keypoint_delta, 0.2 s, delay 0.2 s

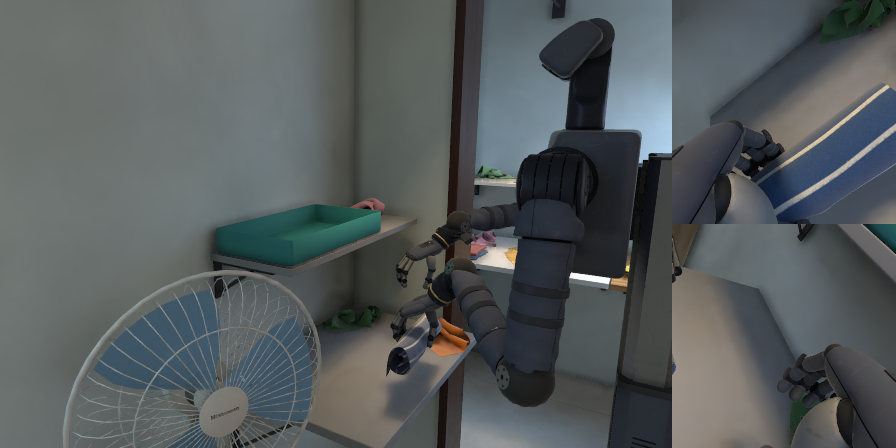R 232 468 1367, -17 98 -4, -96 -18 -20, 52, tips 14 14 124, 21 80 125, 4 80 125, -12 81 122, -28 83 109. L 199 530 1125, 0 100 1, 86 0 -52, 50, tips 16 -15 124, 21 -81 126, 4 -80 125, -12 -79 121, -28 -77 109. Base. Camera 1419, 0 21 98, 100 0 0

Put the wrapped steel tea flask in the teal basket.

R500499500505502500496500498t500500500i500500500m500500500r500500500l500500500 L499472500488500508513500493t501470493i500517497m500507498r500504500l500500500
